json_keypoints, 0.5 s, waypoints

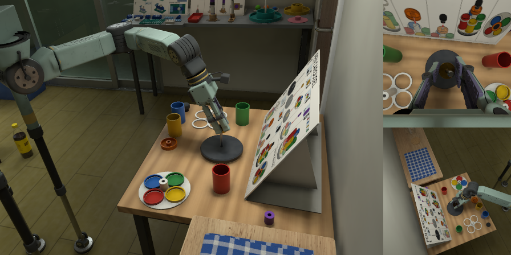R 831 -54 106, 41 -16 -90, -19 -98 8, 34. Camera 822 -896 662, -8 83 -56, 100 5 -7
{"arm": {"points": [781.8, -34.6, 213.9, 836.7, -27.0, 104.1, 826.1, -80.1, 108.5]}}

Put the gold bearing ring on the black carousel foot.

{"arm": {"points": [781.5, -34.9, 157.8, 835.6, -31.6, 48.4, 827.2, -75.5, 52.2]}}
